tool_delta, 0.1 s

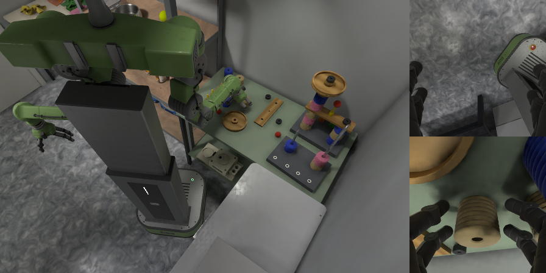R 196 1165 995, 34 90 25, -59 0 81, 65, tips 18 -41 146, 18 40 146, -18 41 146, -18 -41 147. L -792 1052 658, 0 100 0, 91 0 40, 126, tips 18 74 147, 18 -74 147, -18 -74 147, -18 74 147. Base. Camera 1942, -3 84 54, 100 3 0

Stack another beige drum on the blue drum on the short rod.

R500499501500500500478t500512500i500488500m500488500r500512500 L500500500500500500500
